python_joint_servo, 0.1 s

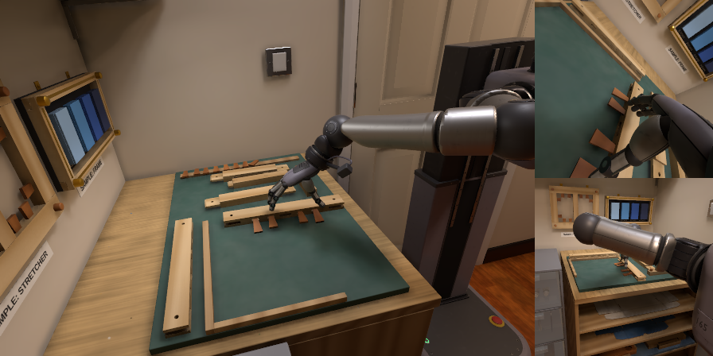R joints 104 31 -91 116 113 -56 -54, 55 -612 58, 2 -1 -100, -24 -97 0, 81, tips 12 -20 98, 18 98 99, 3 98 101, -10 97 98. Torso joints 716. Base. Camera 620 -771 449, -87 15 -46, 21 98 -8
arm.servo_j([1.807, 0.549, -1.595, 2.020, 1.968, -0.970, -0.946])
arm.gripper.move(0.081)
arm.move_thumb(0.012, -0.020, 0.098)
arm.move_index(0.018, 0.098, 0.099)
arm.move_middle(0.003, 0.098, 0.101)
arm.move_ring(-0.010, 0.097, 0.098)
torso.move(0.716)
base.move(0.000, 0.000, 0.000)

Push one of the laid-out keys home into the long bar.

arm.servo_j([1.713, 0.561, -1.579, 1.837, 1.633, -0.831, -0.235])
arm.move_thumb(0.012, -0.016, 0.100)
arm.move_index(0.018, 0.095, 0.101)
arm.move_middle(0.003, 0.094, 0.103)
arm.move_ring(-0.010, 0.094, 0.100)
